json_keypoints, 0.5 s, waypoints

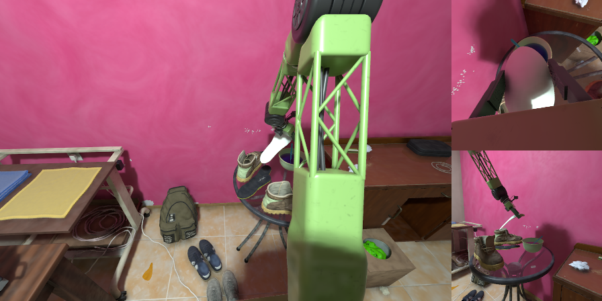R 823 -236 274, 36 -55 -75, -84 -54 -1, 79. Base. Camera 27 186 793, 80 -8 -60, -10 -99 0
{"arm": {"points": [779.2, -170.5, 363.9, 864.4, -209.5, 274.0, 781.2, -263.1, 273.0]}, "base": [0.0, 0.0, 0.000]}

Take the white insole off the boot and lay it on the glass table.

{"arm": {"points": [712.5, -243.9, 353.9, 780.8, -311.8, 267.5, 687.5, -337.1, 267.8]}, "base": [0.0, -0.1, 0.000]}
